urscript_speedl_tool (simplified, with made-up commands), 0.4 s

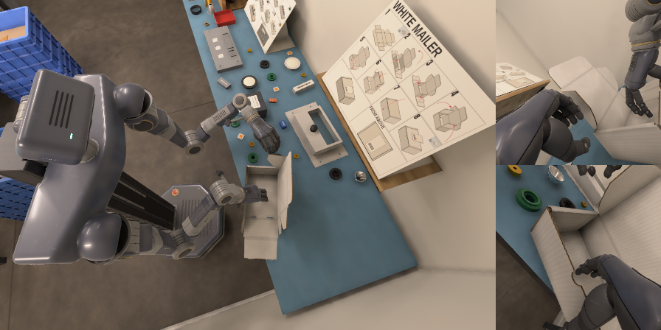R -11 991 242, 1 98 -19, 89 7 46, 96, tips 15 -12 123, 23 93 127, 4 106 125, -13 107 122, -28 104 102. L 68 888 429, 39 72 -57, -37 69 62, 31, tips 15 -24 124, 21 -70 125, 4 -70 125, -12 -71 122, -27 -73 109. Base. Camera 1824, -2 93 38, 100 2 0

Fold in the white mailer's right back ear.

right: speedl(in_tool([-0.047, -0.013, -0.135, -0.06, 0.03, -0.03]), a=5)
right: rq_move(0)
right: set_thumb([0.000, 0.000, 0.000])
right: set_index([-0.005, 0.034, -0.008])
right: set_middle([0.000, 0.000, 0.000])
right: set_ring([0.000, 0.000, 0.000])
right: set_little([0.000, 0.000, 0.000])
left: speedl(in_tool([0.083, 0.025, -0.017, -0.57, -0.12, 0.29]), a=5)
left: rq_move(172)
left: set_thumb([0.000, 0.000, 0.000])
left: set_index([0.000, 0.000, 0.000])
left: set_middle([0.000, 0.000, 0.000])
left: set_ring([0.000, 0.000, 0.000])
left: set_little([0.000, 0.000, 0.000])
set_base([0.000, 0.000, 0.000])
